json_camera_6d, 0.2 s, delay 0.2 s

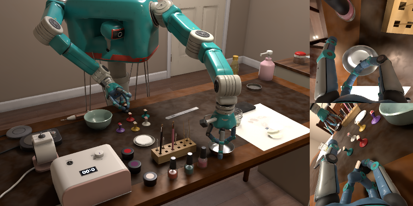R -130 17 1321, 57 71 -40, -31 64 70, 44, tips 0 -75 123, 9 0 125, 0 -17 79, -8 0 125. L 224 138 1036, -1 90 44, -98 -10 19, 0, tips 0 8 110, 75 0 122, 0 -1 111, -76 0 122. Camera 612, 0 -90 -44
{"right": {"position": [-0.130, 0.017, 1.321], "rotation": [-0.757, 0.277, -0.591, -0.310, 0.644, 0.699], "gripper": 0.044, "thumb": [0.000, -0.075, 0.123], "index": [0.009, 0.000, 0.125], "middle": [0.000, -0.017, 0.079], "ring": [-0.008, 0.000, 0.125]}, "left": {"position": [0.224, 0.138, 1.036], "rotation": [-0.209, 0.426, -0.880, -0.978, -0.096, 0.185], "gripper": 0.000, "thumb": [0.000, 0.008, 0.110], "index": [0.075, 0.000, 0.122], "middle": [0.000, -0.001, 0.111], "ring": [-0.076, 0.000, 0.122]}}

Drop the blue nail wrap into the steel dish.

{"right": {"position": [-0.130, 0.017, 1.321], "rotation": [-0.757, 0.278, -0.591, -0.309, 0.645, 0.699], "gripper": 0.044, "thumb": [0.000, -0.075, 0.123], "index": [-0.005, 0.000, 0.117], "middle": [0.000, -0.017, 0.079], "ring": [0.005, 0.000, 0.117]}, "left": {"position": [0.224, 0.148, 1.038], "rotation": [-0.209, 0.425, -0.881, -0.978, -0.091, 0.188], "gripper": 0.000, "thumb": [0.000, 0.003, 0.106], "index": [0.075, 0.000, 0.122], "middle": [0.000, 0.007, 0.104], "ring": [-0.075, 0.000, 0.122]}}
